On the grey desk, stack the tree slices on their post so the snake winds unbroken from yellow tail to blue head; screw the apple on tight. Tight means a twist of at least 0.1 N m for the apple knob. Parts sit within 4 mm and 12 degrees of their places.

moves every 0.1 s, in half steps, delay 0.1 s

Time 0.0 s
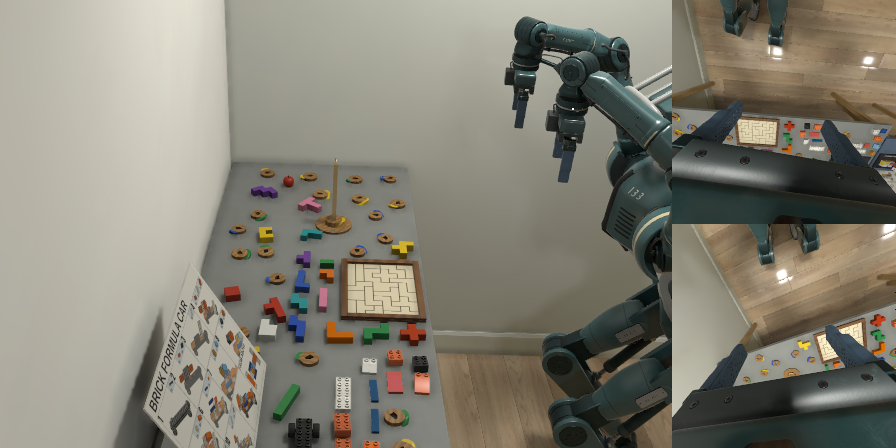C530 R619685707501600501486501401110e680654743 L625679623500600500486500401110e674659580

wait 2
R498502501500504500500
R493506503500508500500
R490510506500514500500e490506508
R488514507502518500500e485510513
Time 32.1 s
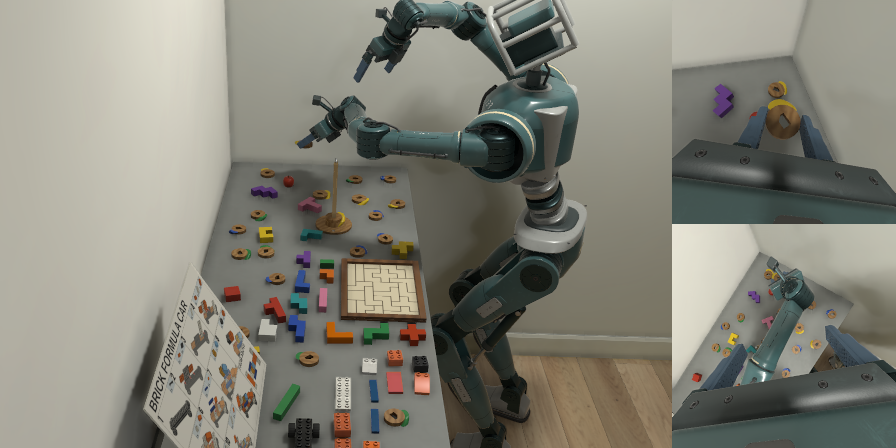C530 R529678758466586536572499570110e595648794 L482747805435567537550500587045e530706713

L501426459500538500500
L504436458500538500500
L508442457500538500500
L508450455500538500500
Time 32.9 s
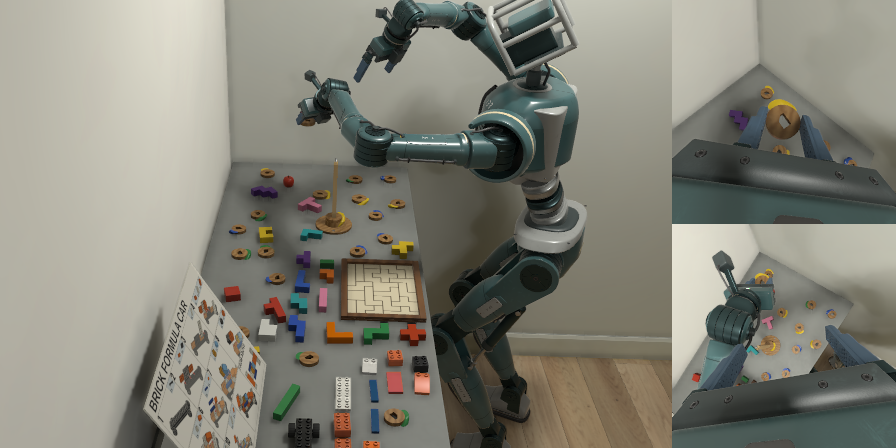C530 R529678758466586536572499570110e595649794 L485722785466567566589501545045e528694679

L515480446500538500500
L515484442498538500500
L515490442498540500500
L516494440500540500500
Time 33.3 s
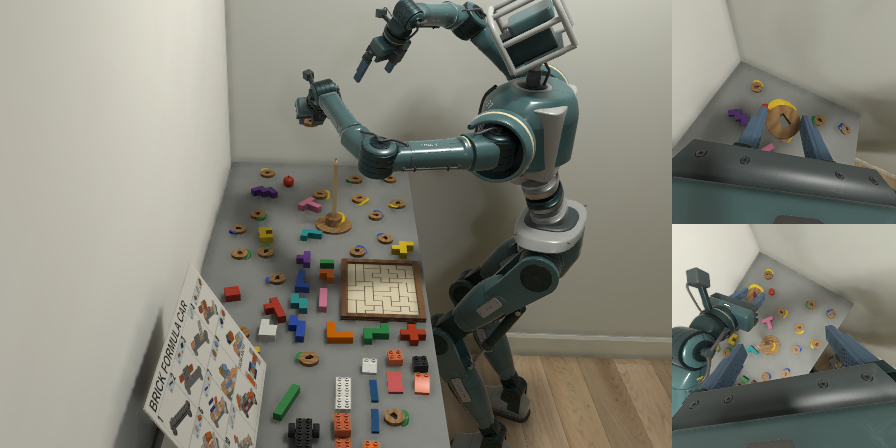C530 R529678758466586536572499570110e595649794 L489718773486567573598500518045e530697668

L516496440500538500500
L514500438500538500500
L515506436500540500500
L513510433500540500500
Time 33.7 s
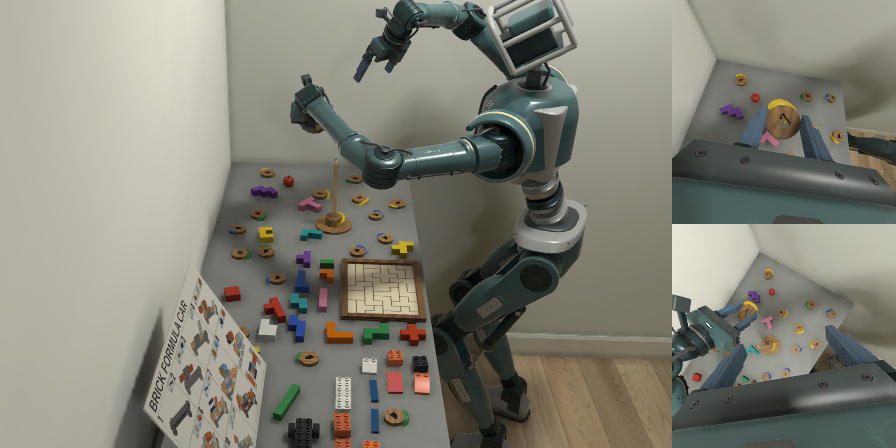C530 R529678758466586536572499570110e595649794 L492718759508567574599500488045e532700662

L513512435500538500500
L513514435500538500500
L511518435498538500500
L509520436498538500500
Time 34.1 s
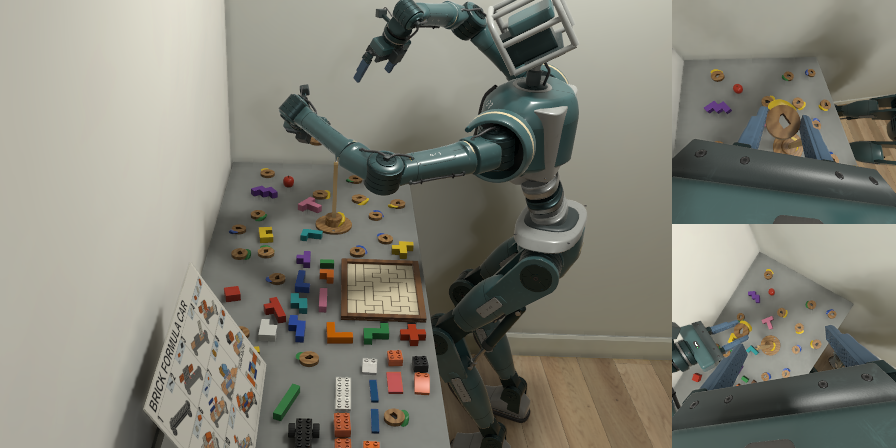C530 R529678758466586537572499570110e595649794 L494720744529567568592500460045e534702659

L510522441500538500500
L510522449500538500500
L508520457500538500500
L508514473498530500500
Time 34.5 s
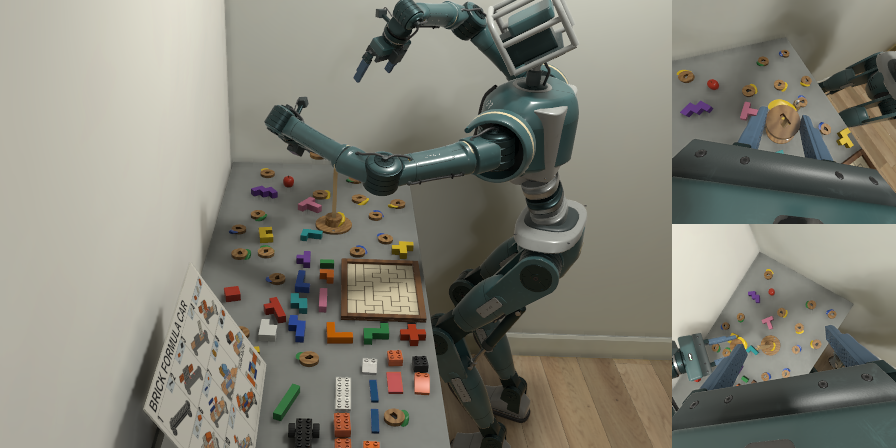C530 R529678758466586537572499570110e595649794 L496725732548567557577500436045e533703661

L507508489498522500500
hold
hold
L500500500500500502500
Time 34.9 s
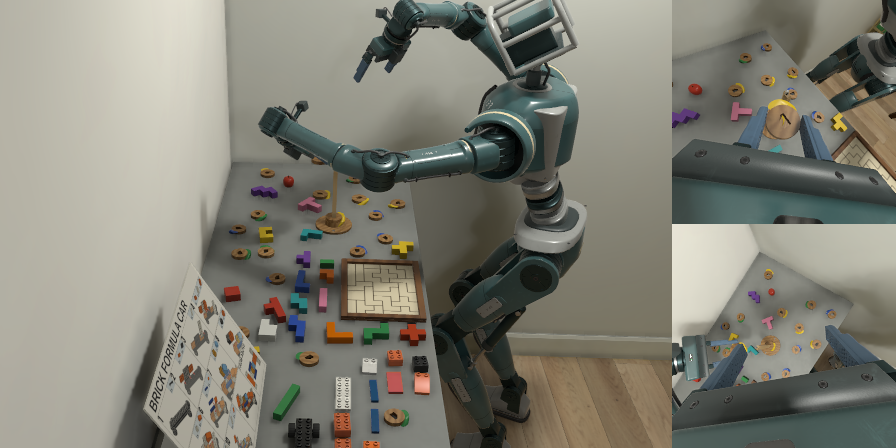C530 R529678758466586537572499570110e595649794 L497726729555567550567499426045e531703665

hold
hold
L520500519500500500504
L540500538e506504485
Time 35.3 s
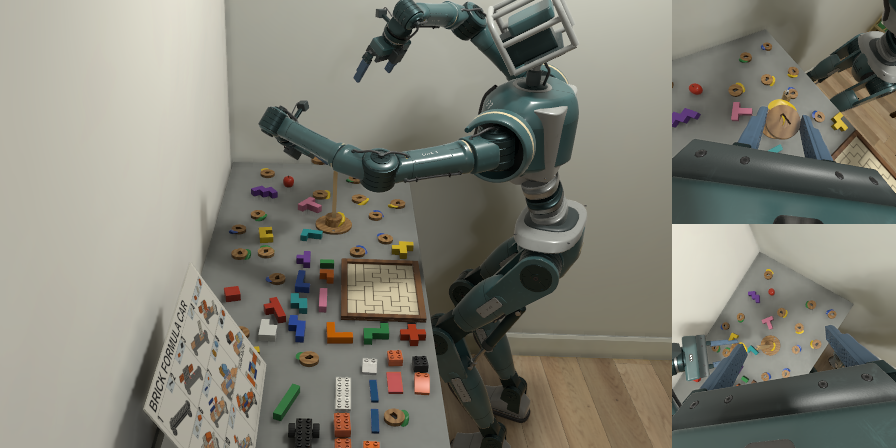C530 R529678758466586537572499570110e595649794 L498726730555567550567500426045e531703665

L547500544e506502485
L542502539e507502485
L527512525
L512520511
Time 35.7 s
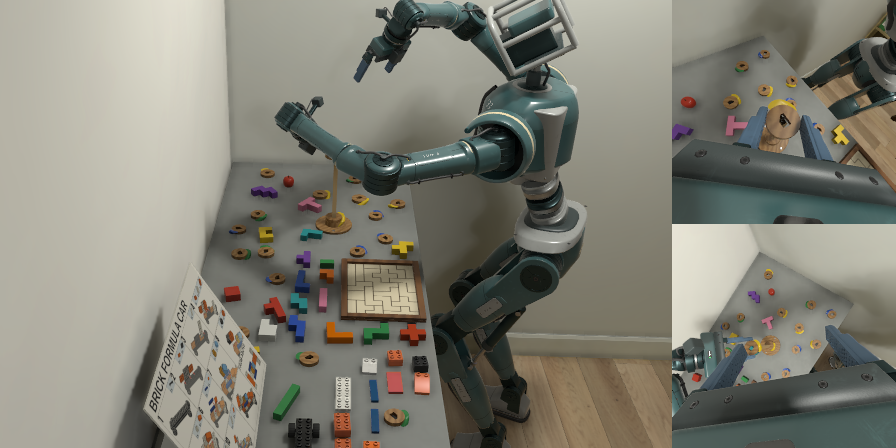C530 R529678758466586537572499570110e595649793 L507727738555568549567500426046e533704662

L503522503
L500522500
L500524500
L500524500
